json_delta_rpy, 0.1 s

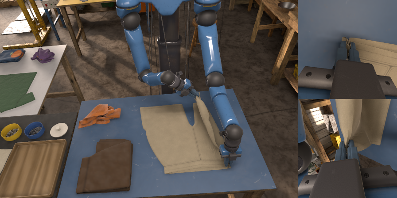R 366 171 995, -10 73 -67, 8 -67 -74, 8. L 705 324 837, 15 2 -99, 14 -99 0, 9. Base. Camera 1294 63 1911, -69 -13 -71, -10 99 -8

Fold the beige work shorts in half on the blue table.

{"right": {"grip": 0.05}, "left": {"grip": 0.06}}
